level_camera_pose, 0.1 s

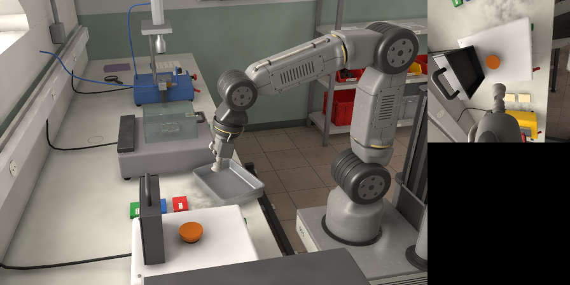R -10 480 778, -25 97 -3, 95 25 16, 40. Camera 791, -2 47 88, 100 3 0
R497620445475597497595525516040

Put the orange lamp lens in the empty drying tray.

R492631443473596494593528522040
